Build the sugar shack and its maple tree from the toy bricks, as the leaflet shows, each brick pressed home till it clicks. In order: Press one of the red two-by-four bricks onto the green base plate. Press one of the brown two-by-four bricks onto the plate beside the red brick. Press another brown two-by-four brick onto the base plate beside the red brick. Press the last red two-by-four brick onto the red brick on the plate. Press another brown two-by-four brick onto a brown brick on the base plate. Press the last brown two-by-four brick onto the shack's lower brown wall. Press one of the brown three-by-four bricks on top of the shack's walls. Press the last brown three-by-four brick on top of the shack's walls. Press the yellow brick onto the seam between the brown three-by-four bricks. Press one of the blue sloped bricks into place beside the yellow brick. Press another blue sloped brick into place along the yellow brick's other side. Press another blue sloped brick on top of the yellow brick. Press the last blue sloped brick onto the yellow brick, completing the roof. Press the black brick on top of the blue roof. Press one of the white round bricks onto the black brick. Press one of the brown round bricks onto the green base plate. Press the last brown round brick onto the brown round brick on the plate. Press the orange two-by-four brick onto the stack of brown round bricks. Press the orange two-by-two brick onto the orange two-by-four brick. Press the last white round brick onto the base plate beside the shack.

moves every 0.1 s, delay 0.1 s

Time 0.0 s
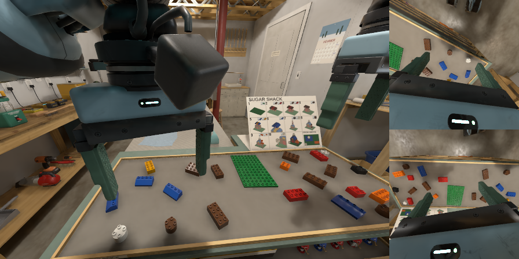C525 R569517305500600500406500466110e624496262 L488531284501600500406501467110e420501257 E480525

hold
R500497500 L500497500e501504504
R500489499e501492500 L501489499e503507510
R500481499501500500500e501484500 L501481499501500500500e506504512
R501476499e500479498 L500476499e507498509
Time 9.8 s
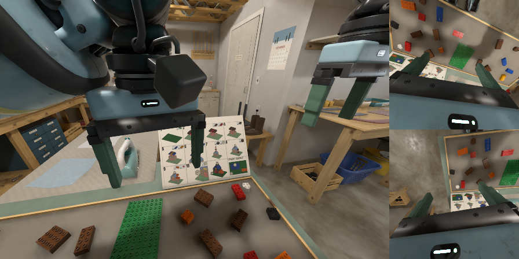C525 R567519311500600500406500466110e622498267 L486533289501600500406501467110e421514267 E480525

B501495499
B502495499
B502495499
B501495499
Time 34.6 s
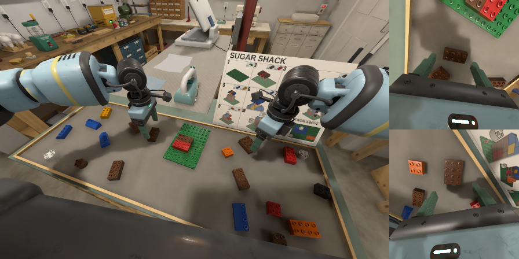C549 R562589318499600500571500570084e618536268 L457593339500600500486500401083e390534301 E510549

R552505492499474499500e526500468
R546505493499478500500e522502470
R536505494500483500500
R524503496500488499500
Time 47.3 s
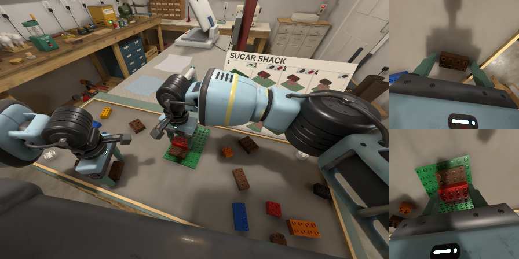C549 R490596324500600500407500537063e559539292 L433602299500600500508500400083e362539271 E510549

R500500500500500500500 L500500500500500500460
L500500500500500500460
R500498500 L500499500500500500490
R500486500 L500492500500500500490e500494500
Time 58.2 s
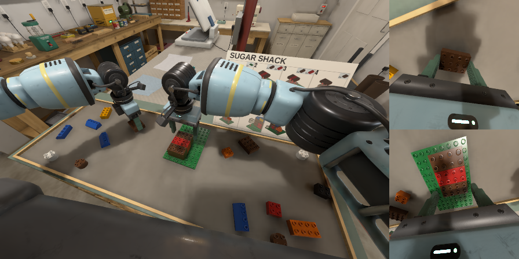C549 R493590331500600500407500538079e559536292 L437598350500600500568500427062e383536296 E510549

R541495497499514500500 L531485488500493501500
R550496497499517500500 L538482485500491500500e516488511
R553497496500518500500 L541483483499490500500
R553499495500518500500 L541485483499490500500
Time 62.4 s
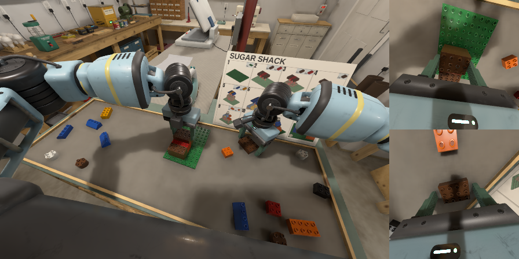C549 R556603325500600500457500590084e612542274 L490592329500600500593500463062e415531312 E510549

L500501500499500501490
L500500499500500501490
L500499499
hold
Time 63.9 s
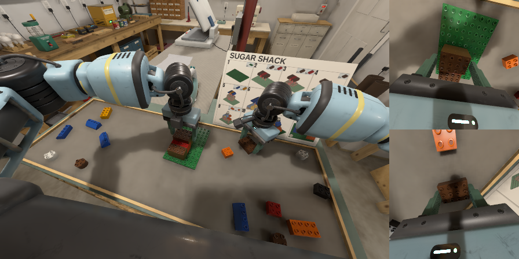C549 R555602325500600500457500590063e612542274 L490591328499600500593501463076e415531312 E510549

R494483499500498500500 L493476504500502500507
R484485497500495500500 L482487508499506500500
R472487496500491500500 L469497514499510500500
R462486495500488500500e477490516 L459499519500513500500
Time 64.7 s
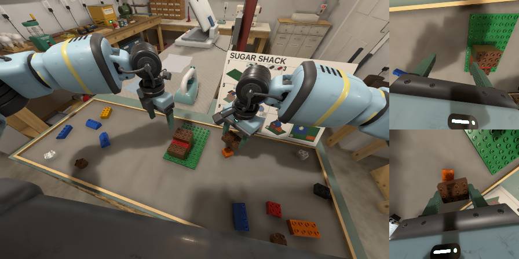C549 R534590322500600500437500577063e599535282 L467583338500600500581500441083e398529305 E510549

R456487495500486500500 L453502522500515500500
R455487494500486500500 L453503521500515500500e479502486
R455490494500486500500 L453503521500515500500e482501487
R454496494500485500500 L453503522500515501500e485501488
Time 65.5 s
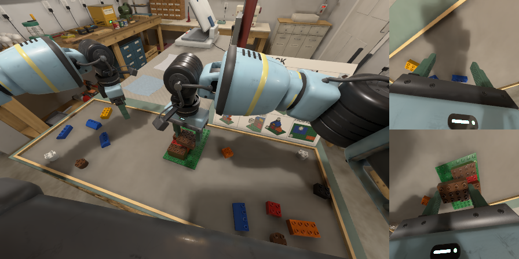C549 R494583318500600500410500544063e566532292 L425586358500600499545499411083e382532294 E510549

R486501498500496501500 L454508521501515500500
R495503500 L454508522500515501500
R500504500 L459508519500514501500
L467507515500511500500
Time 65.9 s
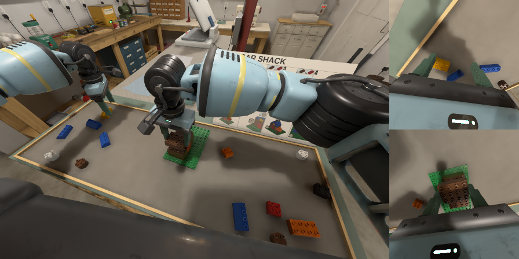C549 R487583317500600500407499537063e560532292 L404590367500600500524500403083e381535294 E510549

R500501500 L477505511500508500500
L486503507501505501500
L493502504501502501500
hold
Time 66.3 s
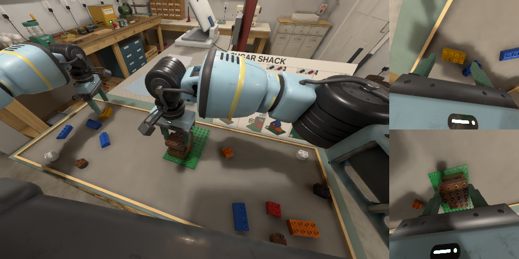C549 R487584317499600500407499537063e560532292 L393592372500600500511500401083e383536296 E510549

hold
hold
L500500500
hold
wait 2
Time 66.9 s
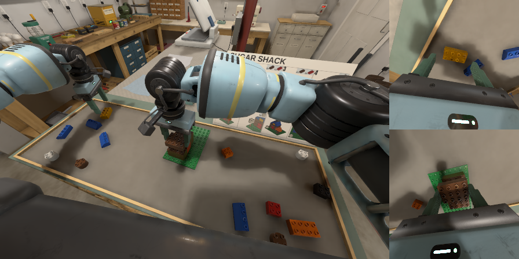C549 R487584317499600500407499537063e560532292 L393592373500600500511500401083e383536296 E510549

R499507500 L500511499
R499514501 L499521498
R499514502 L499522498
R500510502 L500516499
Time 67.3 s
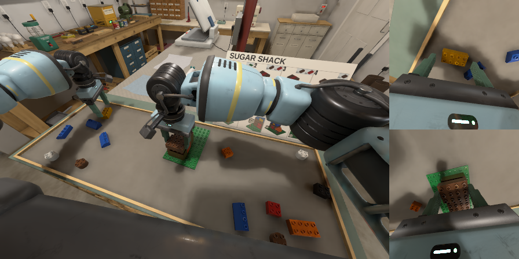C549 R487588317500600500407500537063e559534292 L392598372500600500511500401083e383538296 E510549

R501506501 L500511499
R502504501 L500506500
R500502501
R498502501
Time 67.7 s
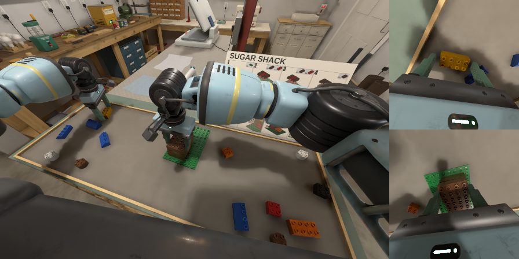C549 R487590318499600500407499537063e560536292 L392602372500600500511500401083e383540296 E510549

R498509501
R499515501
R500518501
R500519501
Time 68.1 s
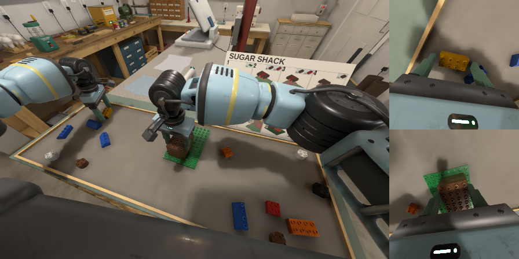C549 R487592319500600501407499537063e559536293 L392602372500600500511500401083e383541297 E510549

hold
R500514501
R500508500
R500502500
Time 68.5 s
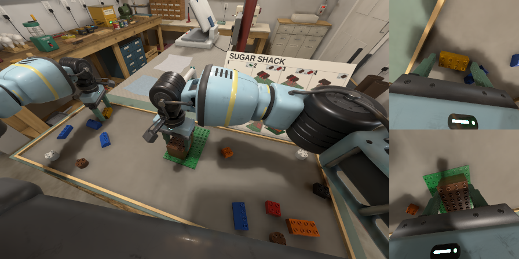C549 R487592319500600500407500537063e559537293 L392602372500600500511500401083e383541296 E510549

R500500500 L500500501
hold
hold
hold
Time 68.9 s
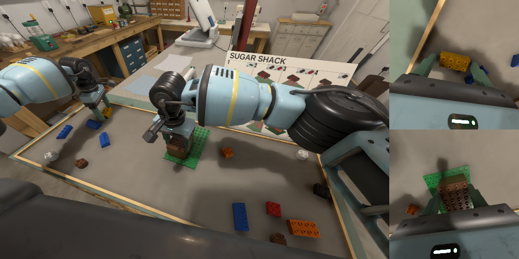C549 R487592318500600500407500537063e559537292 L392602372500600500511500401083e383540296 E510549

R499500500500500501514 L500500500500500500460
L500500500500500500460
L500501500500500500460
L500501500500500500460
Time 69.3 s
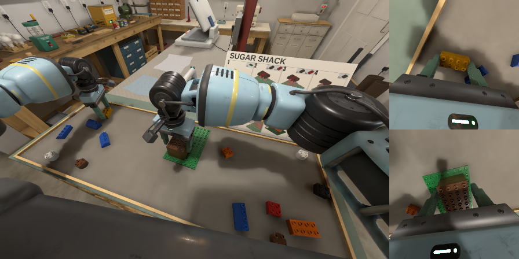C549 R487592318499600500407499537077e559537292 L392602372500600500511500401063e383540296 E510549

R500498500 L500499500500500500490
R500486500 L500492500500500500490
R502474498500501500507 L502484499500499500490
R509479490500507499500 L511484494500496500500e496490497
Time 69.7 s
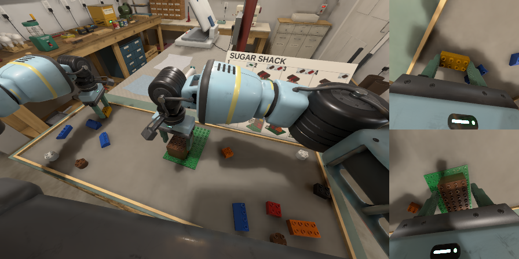C549 R487588318499600500407499537077e559535292 L393600372500600500511500401062e383540296 E510549

R518491481500514499500 L522488488500493500500e493492495
R526498473499520500500e532494498 L533489483500490500500e492493493
R532498467499524500500 L541487479500487500500
R534499464500525500500 L543485477500486500500
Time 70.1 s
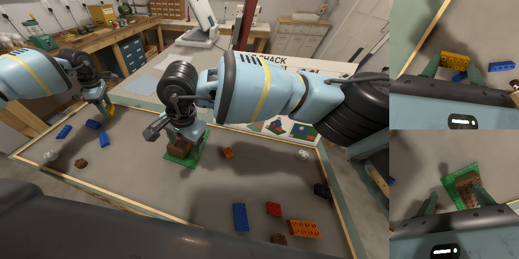C549 R496583308500600500419499558084e568531291 L404593366500600500523501403062e380536293 E510549

R533501462500526500500 L544486478499486499500
R533503463499526500500 L544488478499486499500
R534505464499526500500 L544489478500485500500
R534507464499526500500 L544489477500485500500
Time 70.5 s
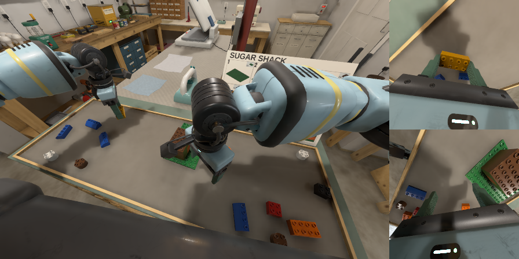C549 R510584292499600501447499585084e584529288 L423588356500600500544500410062e379533292 E510549

R533508463499526500500 L545489477499486499500e509492507
R533509464499526500500 L544490477499486499500e512489509
R532510465499525500500 L544491477500485500500e515491511
R526510471499521500500 L545492477500485500500
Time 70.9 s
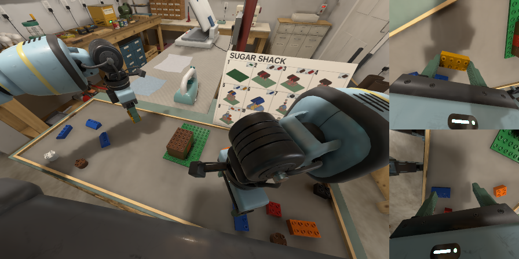C549 R524588276499600501484499599084e599530282 L443583346500600500563500422062e383530296 E510549

R520509478499516499500 L545492477500485500500
R513506486499510499500 L544493478500485500500
R507504493499506500500 L544494477500486499500
R503502497499503500500 L545494477500486499500
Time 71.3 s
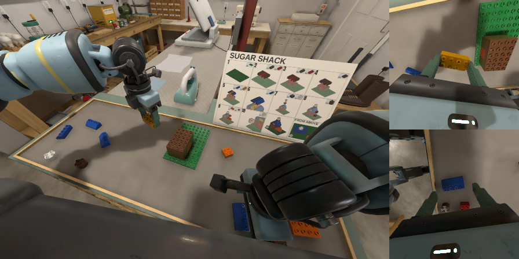C549 R532591267500600500506500600084e607532277 L463580335499600500579501438062e392528302 E510549

R500501499 L544495477500485500500e531490514
L540497479500486500500e530490512
L534498482500489499500e525493509
L525498487499492499500
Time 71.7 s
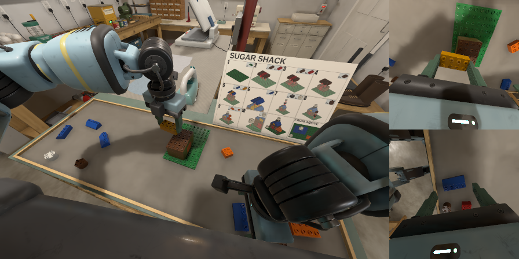C549 R532591266500600499508501600084e608533277 L481578325500600500590500456062e405524307 E510549

L517498492500494500500
L509502496500497500500
L503504498
hold
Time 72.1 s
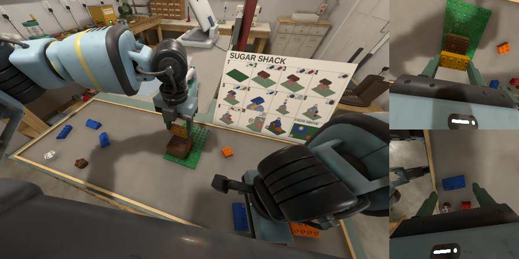C549 R532591267500600500507500600084e608533277 L488578322500600500593500463062e412523310 E510549

R500500500 L499501501
hold
L500501500
hold
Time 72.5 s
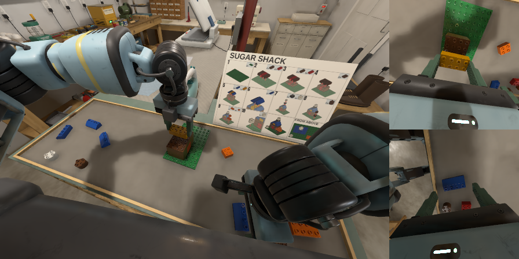C549 R532591267500600500507500600084e608533277 L488579322500600500593500463062e411523310 E510549

L500500500
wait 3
R499511500500501500500e499504501 L500508499500499500500
R499521500e498511502 L500516498
R499522500e499514502 L500516499
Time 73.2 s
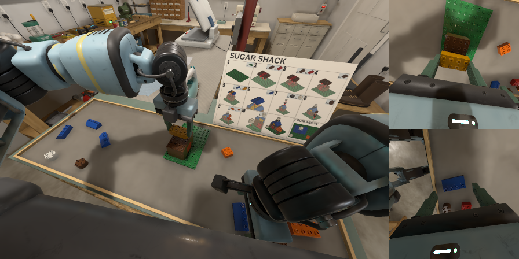C549 R532594267500600500508500600084e608534277 L488580322500600500593500463062e412524310 E510549

R500517499 L500511500
R500510499 L500504501
R500506499 L500503501
L499501501
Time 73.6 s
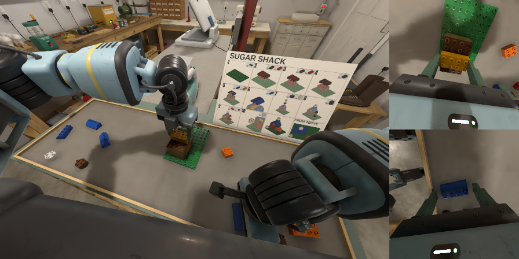C549 R532601267500600499508500600084e607539277 L488585322500600500593500463062e412527310 E510549

L498501500
L499501499
L500501498
L501501499
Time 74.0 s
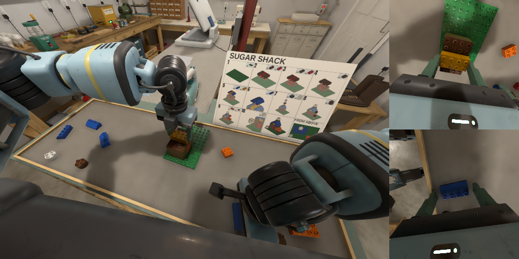C549 R532602266500600500508500600084e607539278 L487585322500600500593500463062e411527310 E510549

L502501499
L502501500
L501502501
L500507501
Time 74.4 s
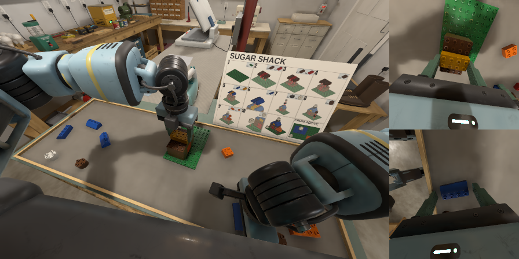C549 R532602267500600500508500600084e607539278 L488585322500600500593500463062e412527310 E510549

L500513501
L500516501
L500515501
L500515501
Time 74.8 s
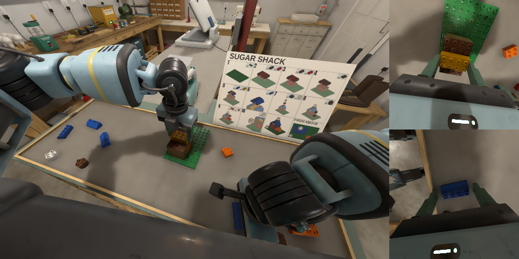C549 R532602267500600500508500600084e607539278 L488587323500600500593500463063e412528311 E510549

L500513501
L500507500
L500501500
L500500500
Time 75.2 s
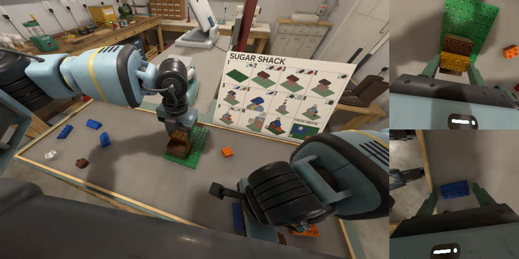C549 R532602267500600500508500600084e607539278 L488587322500600501593500463062e411528311 E510549

hold
hold
hold
R500500500500500501460 L500500500499500500514
R500500500500500501460
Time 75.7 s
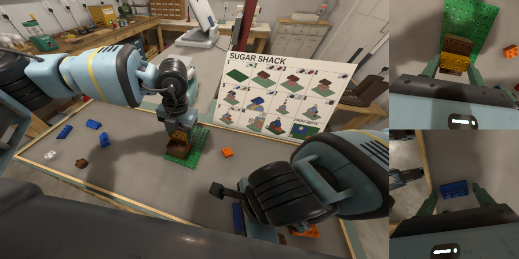C549 R532602267500600500508500600084e607539278 L487587322500600500593500463062e411528310 E510549

R500500500500500500460
R500501500500500500460
R500499500500500500490 L500497500
R500492500500500499490 L501485500
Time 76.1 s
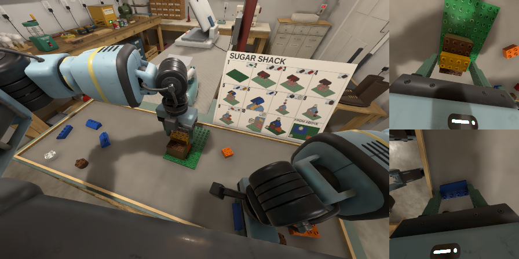C549 R532602267500600500508500600063e608539277 L487587322500600500593500463076e411528310 E510549

R500485501500501499490 L498475500500500500507
R500486502500508500500 L487482501500503500500
R499490503500515500500 L474494502500506500500
R498491506500522500500 L462500504500508500500
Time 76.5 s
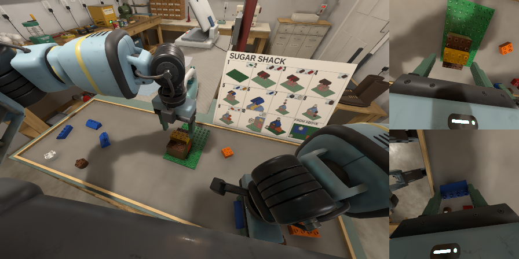C549 R532597267500600500513500599063e607536277 L485579322500600500592500462083e409525309 E510549

R497489507500527500500e498490501 L454501506500510500500e461502481
R497488507500528500500e497488501 L451502506500511500500
R497489507500528500500e496491501 L450502505500511500500
R497489508500529500500e496493501 L451504505500511501500
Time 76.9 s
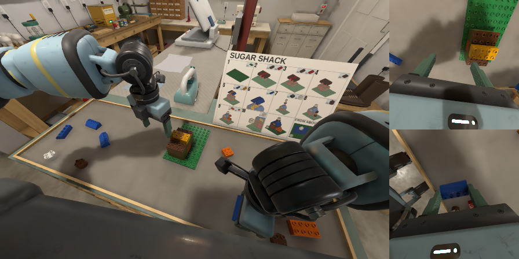C549 R531592269500600500549500587063e607532277 L466579324501600500586500449083e393526301 E510549

R497489508500529500500e496492501 L451508506500511501500
R497490508500528500500e498490500 L451510506499511500500
R497490507500528500500 L451509506499511500500
R497491507500529500500 L452509506500511500500
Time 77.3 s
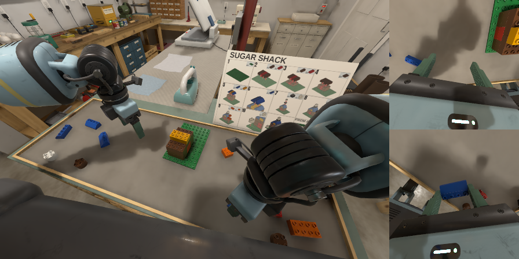C549 R530587273500600500582500557063e606528278 L444582327500600500576499435083e377530290 E510549

R497492507499529500500 L452512505500511501500
R497490508500529500500 L453512506501511500500
R497491508500528500500 L454513506500510500500
R497492507500528500500e496489500 L461511504500509500500
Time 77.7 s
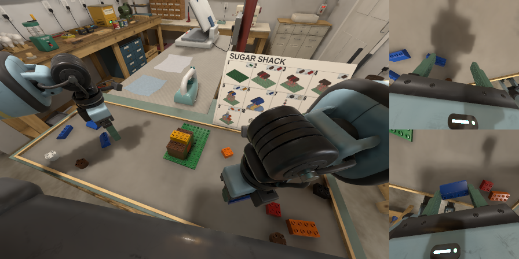C549 R528583276500600500599500516063e605526278 L423588330500600500564500423083e366534278 E510549

R498492507500528500500e496487499 L470509503500507501500
R498493506500524500500 L481506502500504501500
R498495505500518500500 L489503502500502500500
R499498503500512500500 L495503501500501500500
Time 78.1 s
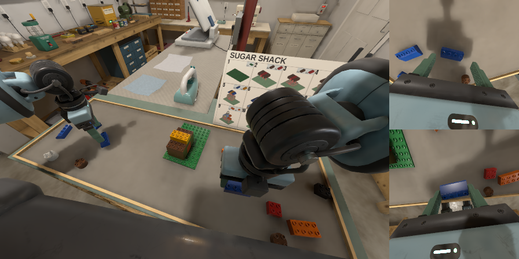C549 R527579279500600500597500475063e604521278 L409591331500600500555500417083e362536271 E510549

R500498502500507500500
R500499501
hold
hold
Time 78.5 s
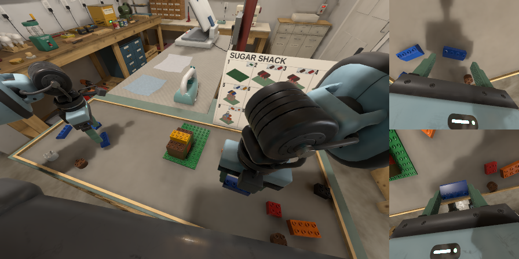C549 R527578280500600500593500463063e603520278 L408592331500600500554500416083e362536270 E510549

L500511500
L500522500
L500523500
L500517500
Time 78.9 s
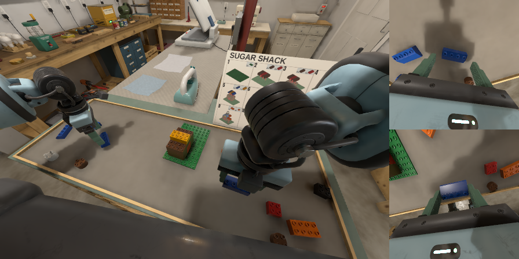C549 R527578280500600500593500464063e603520278 L408596331500600500554500416083e362538270 E510549

L500511499
L500506500
hold
hold
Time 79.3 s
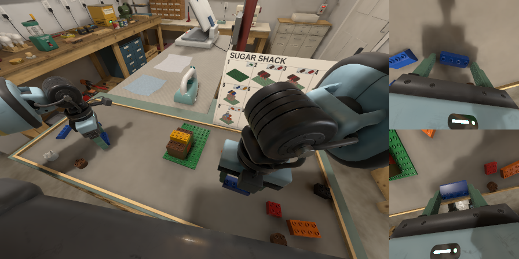C549 R527578280500600500593500464063e603520278 L408602331500600500554500416083e362539270 E510549

L500500500500500500460
L500500500500500500460
L500500500500500500460
L500500499500500500460
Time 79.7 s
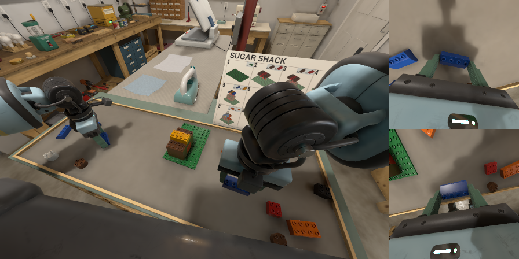C549 R527578280500600500593500464063e603520278 L408602332500600500554500416063e362539270 E510549

L500498500500500500490
L500491500500500500490
L502484500500500500490e499493499
L511484497500497500500
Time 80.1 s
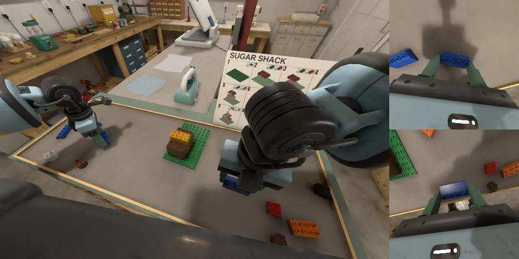C549 R527578280500600500593500464063e603520278 L408600331500600500554500416062e362538270 E510549

L522486495500495500500
L533486493500493500500
L540484492500491500500
L543484491500490500500
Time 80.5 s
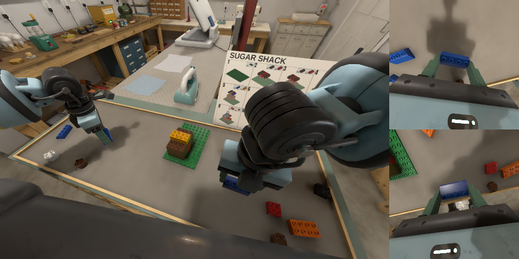C549 R527578280500600500593500464063e603520278 L417593329500600500560500420062e364536274 E510549

L544484490500490500500e516491523
L544485490500489500500e520488525
L544486490500489500500
L545488490499490500500
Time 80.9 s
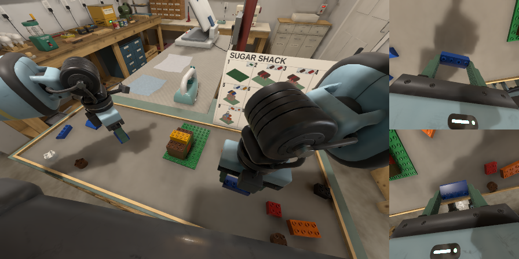C549 R527578280500600500593500464063e603520278 L436586325500600500572501431062e371532284 E510549

L544488490500490499500
L544488490500489499500
L545489490500489500500e533488525
L545490490500490500500e535485523
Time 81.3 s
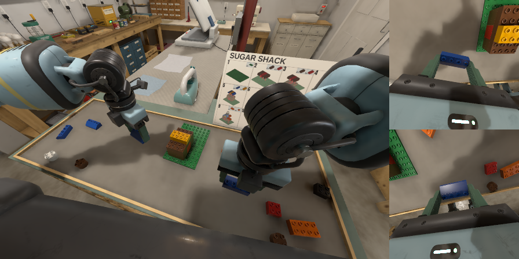C549 R527578280500600500593500464063e603520278 L456581320500600500582500443062e383529295 E510549

L545491491500490500500
L542494491500490499500
L537498491500491499500
L527500494500494500500
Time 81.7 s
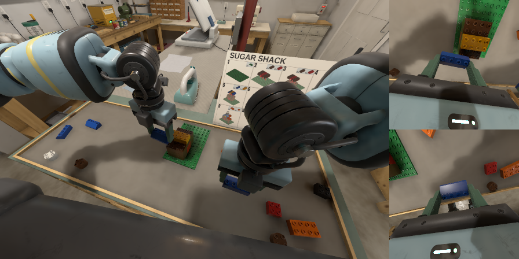C549 R527578280500600500593500464063e603520278 L475577316500600500590500457062e399523305 E510549

L518501496500496500500
L509503498
L503504500
L500503500
